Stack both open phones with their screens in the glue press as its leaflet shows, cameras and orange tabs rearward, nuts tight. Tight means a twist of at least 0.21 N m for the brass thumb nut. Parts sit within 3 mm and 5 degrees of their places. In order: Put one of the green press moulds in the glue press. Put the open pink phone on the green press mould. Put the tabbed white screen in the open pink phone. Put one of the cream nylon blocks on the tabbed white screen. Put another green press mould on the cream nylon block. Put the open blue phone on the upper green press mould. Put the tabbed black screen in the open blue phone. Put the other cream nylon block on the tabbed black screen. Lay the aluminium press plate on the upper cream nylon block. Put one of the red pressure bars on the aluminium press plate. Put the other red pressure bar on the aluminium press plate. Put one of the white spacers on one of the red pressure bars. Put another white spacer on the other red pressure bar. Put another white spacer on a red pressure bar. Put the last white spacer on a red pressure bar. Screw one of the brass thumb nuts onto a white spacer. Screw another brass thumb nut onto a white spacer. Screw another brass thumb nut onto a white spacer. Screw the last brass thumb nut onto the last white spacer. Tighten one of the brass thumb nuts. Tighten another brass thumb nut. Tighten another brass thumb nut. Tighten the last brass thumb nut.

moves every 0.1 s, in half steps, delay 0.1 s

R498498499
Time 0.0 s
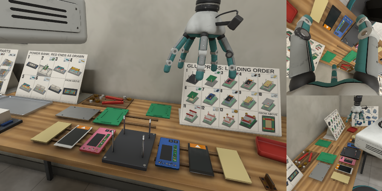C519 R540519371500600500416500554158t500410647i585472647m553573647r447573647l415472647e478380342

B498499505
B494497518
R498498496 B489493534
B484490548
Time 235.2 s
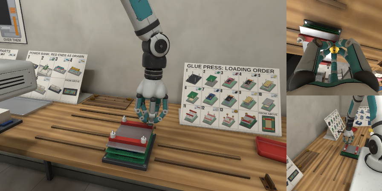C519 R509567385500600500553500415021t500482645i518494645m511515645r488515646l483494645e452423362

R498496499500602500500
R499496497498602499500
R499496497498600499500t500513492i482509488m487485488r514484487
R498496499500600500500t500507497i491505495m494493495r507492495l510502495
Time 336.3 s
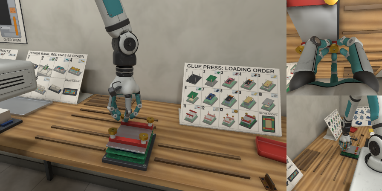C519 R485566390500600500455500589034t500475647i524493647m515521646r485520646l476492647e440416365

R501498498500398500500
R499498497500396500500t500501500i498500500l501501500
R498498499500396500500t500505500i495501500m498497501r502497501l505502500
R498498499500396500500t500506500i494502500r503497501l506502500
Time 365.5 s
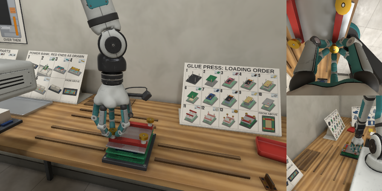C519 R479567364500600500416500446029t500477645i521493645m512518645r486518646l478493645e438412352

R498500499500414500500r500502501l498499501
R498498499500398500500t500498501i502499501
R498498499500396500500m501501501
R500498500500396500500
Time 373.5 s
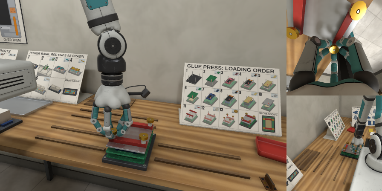C519 R479567364500600500443500418031t500476646i522493646m513519646r486519646l478492646e438412352

R500498500500400500500
R498500499500400500500i501500501
R498500499500400500500
R500498500500400500500
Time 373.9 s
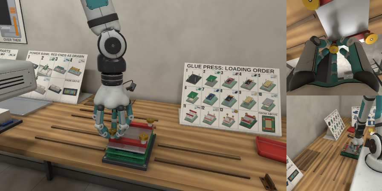C519 R479567364500600500516500401034t500475647i523492647m514520647r486520646l477492646e438412352

R500498500500400500500
R498498499500400500500
R498500499500400500500
R500500500500400500500
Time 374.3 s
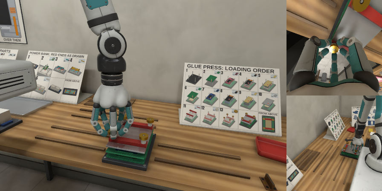C519 R479567364500600500581500441034t500475647i524492647m514520647r486520646l476492646e438412352

R500500500500400500500
R500498500500400500500
R498498499500400500500
R498498499500400500500
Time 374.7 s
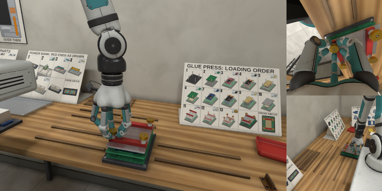C519 R479567364500600500599500514034t500475647i524492647m514520647r486520646l476492646e438412352

R500500500500400500500
R500500500500400500500
R498498499500400500500
R498498499500400500500
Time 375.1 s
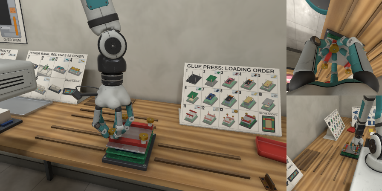C519 R479567364500600500561500579034t500475647i524492647m514520647r486520646l476492646e438412352

R500500500500400500500
R500500500498400499500
R498498499498400499500
R498498499500400500500
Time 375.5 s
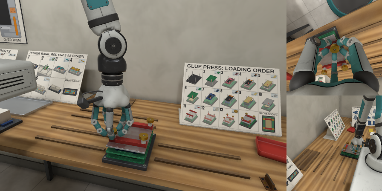C519 R479567364500600500489500599034t500475647i524492647m514520647r486520646l476492646e438412352

R500500500500400500500
R500500500500400500500
R500498500500400500500
R498498499500400500500t500504500i496501500m498497500r501497501l502501501
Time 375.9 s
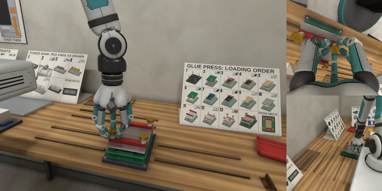C519 R479567364500600500422500563034t500475647i524492647m514520647r486520646l476492646e438412352

R498498499500400500500t500506500i494502500m497495500r502496501l504501501
R498500499500412500500r503496500
R500500500500450500500t500505500i496501500m497496500r503496500l506502500
Rt500504498i494502497m496495497r504494497l506502497
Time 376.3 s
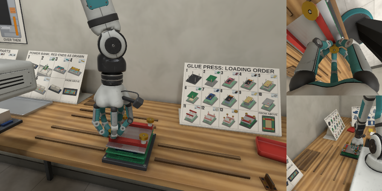C519 R479567364500600500400500500026t500480647i519494647m512517647r487517647l480493647e438412352

Rt500511493i484505490m490485490r510486490l516505490
Rt500514491i480506486m488481486r513482486l519506487
R500498500500514500500t500510494i486504491m491486490r509488491l513505492
R500496500501552498500t500512493i483506489m489483488r511485489l515506490
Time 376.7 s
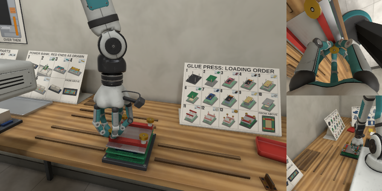C519 R479567364500600499400500499022t500482646i517494646m511516646r489515646l483494646e439412352

R500496500501588498500t500513493i482506489l516506490
R500496500500602500500i482508489r509483489
R500496500500604500500m487484488l516503491
R500496500500604500500
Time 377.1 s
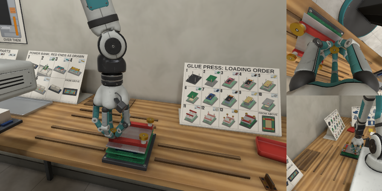C519 R479567364500600500420500560022t500481646i517493646m512515646r491517646l483496645e439412352

R500496500500602500500t500515491i481510487m485483486r509480487l519503489
R500496500500602500500t500517490i478512485m483481484r510478485l521503487
R500496500501604498500t500519488i476513482m482479481r511475482l524504484
R500496500501604498500m482478481
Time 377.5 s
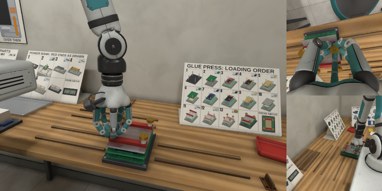C519 R479567364500600500487500599021t500481646i517493646m512515646r491516646l483495645e439412352

R500496500500604500500
R500496500500604500500
R502496501500596500500
R502496501500570500500
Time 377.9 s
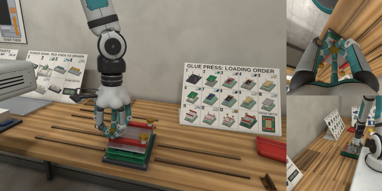C519 R479567364500600500561500579021t500481646i517493645m511515646r490516646l483495645e439412352

R500496500501546498500
R500496500501538498500
R502496501500536500500
R502496501500536500500i476514482r511475483
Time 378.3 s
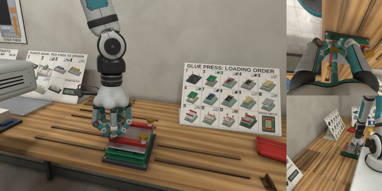C519 R479568364500600500586500552021t500481646i517493645m511515646r490515645l483494645e439412352

R500496500501536498500
R500496500501536498500
R502496501500532500500
R503496499500518500500
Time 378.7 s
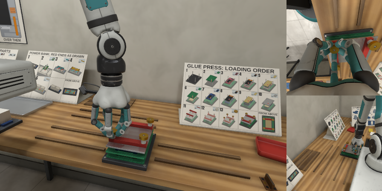C519 R479568364500600500596500527021t500481646i517495645m510516646r489515646l483493645e439412352

Rt501519488i476512482m486477482r512477483
R500496500t501519488i475511482l522508485
hold
hold
Rt501519488m487476482r513478483l522509485
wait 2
R501496498500514500500
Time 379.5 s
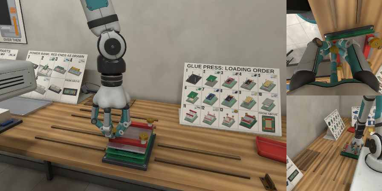C519 R479568364500600500598500522021t500482645i517495645m510516646r488514645l483493645e439412352

R501496498500528500500
R500496500500532500500
R500496500500532500500t501519488i475510482m487475482l522510485
R500496500500532500500
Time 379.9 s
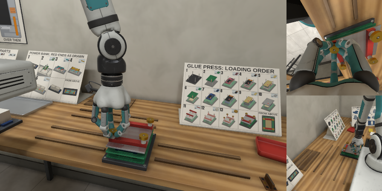C519 R479568364500600500600500502021t500482645i517495645m510516646r489514645l483493645e439412352

R500496500500532500500
R500496500500532500500
R500496500501532498500t501520488i476513482l523506485
R500496500501532498500
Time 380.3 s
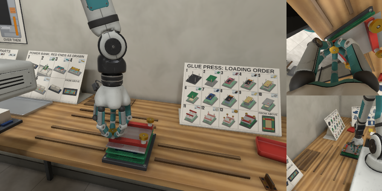C519 R479568364500600500598500478021t500481645i516492645m513513645r491516645l482496645e439412352

R501496498500530500500t501517490i480515485m485482485r507477486l521502487
R501496498500520500500t501518489i479517484m483481484r506474485l524501486
Rt501519488i478518482m482481482r507473483l525500485
Rt501520488r507473483
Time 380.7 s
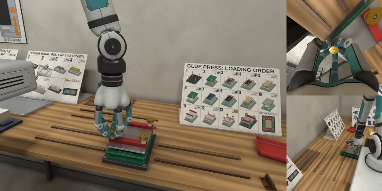C519 R479568364500600500592500461020t500482645i515491645m513512645r491516646l482496645e439412352

Rt501520488
Rt501520488i479518482m483481483r507473483l526501484
hold
R498496499500502500500
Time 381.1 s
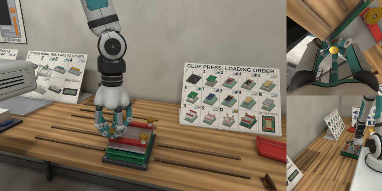C519 R479568364500600500592500461020t500481646i515492645m512513645r490516646l482495646e439412352

R498496499500510500500
R499496497500520500500
R499496497500526500500t501520488i479518483m484480483r508473482l526501484
R499496497500526500500
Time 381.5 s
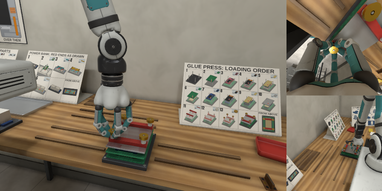C519 R479568364500600500587500452020t500481646i515493645m511514645r490515646l482494646e439412352

R499496497500526500500
R498496499500526500500
Rt501520487m483482483r507472482
R498496499501506498500t501520488r505471482l527499484
